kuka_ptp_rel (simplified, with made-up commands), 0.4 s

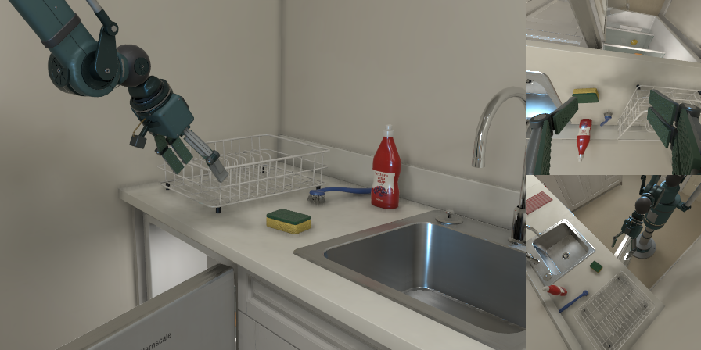R joints -12 19 142 -1 53 5, 822 166 1072, 59 11 -80, -14 99 4, 132. Torso joints 234. Camera 127 -1011 1406, 58 78 -25, 80 -60 0

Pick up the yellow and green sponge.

PTP_REL {A1 5.57, A2 8.60, A3 6.49, A4 6.54, A5 -10.36, A6 -10.67}
GRIP(124.3)
